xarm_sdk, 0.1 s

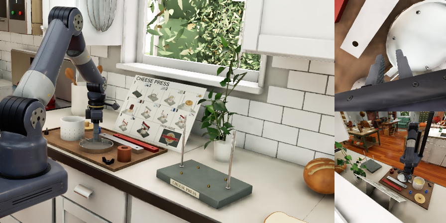R 493 163 39, 0 0 -100, -62 -78 0, 24. Base. Camera -509 -985 539, 77 59 -24, 62 -78 7
arm.set_servo_cartesian([493.4, 162.7, 39.5, 180.0, 0.0, -38.5])
arm.set_gripper_position(184)
base.move(0.0, 0.0, 0.0)

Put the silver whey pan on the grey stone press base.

arm.set_servo_cartesian([495.0, 164.2, 23.7, 180.2, -0.1, -38.5])
base.move(0.0, 0.1, 0.0)
